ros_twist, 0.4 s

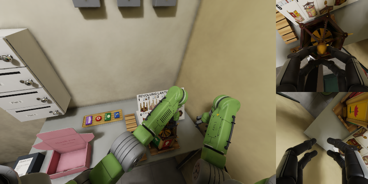R 461 -410 224, 12 -6 -99, 49 87 0, 26, tips 18 -21 147, 18 21 147, -18 20 146, -18 -21 146. L 460 -174 246, 0 0 -100, -12 -99 0, 20, tips 20 17 146, 18 -19 147, -18 -8 143, -18 5 143. Base. Camera 116 0 828, 74 2 -67, 2 -100 0

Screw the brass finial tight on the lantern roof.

right_twist: {linear: {x: 0.000, y: 0.000, z: 0.000}, angular: {x: 0.00, y: 0.00, z: 0.00}}
right_gripper: {position: 0.026}
right_thumb: {thumb_x: 0.000, thumb_y: 0.000, thumb_z: 0.000}
right_index: {index_x: 0.000, index_y: 0.000, index_z: 0.000}
right_middle: {middle_x: 0.000, middle_y: 0.000, middle_z: 0.000}
right_ring: {ring_x: 0.000, ring_y: 0.000, ring_z: 0.000}
left_twist: {linear: {x: -0.001, y: 0.000, z: 0.000}, angular: {x: 0.00, y: 0.00, z: 0.00}}
left_gripper: {position: 0.026}
left_thumb: {thumb_x: 0.004, thumb_y: 0.039, thumb_z: 0.013}
left_index: {index_x: 0.000, index_y: -0.056, index_z: 0.018}
left_middle: {middle_x: 0.000, middle_y: -0.019, middle_z: 0.006}
left_ring: {ring_x: 0.000, ring_y: 0.021, ring_z: 0.006}
cmd_vel: {linear: {x: 0.000, y: 0.000}, angular: {z: 0.000}}
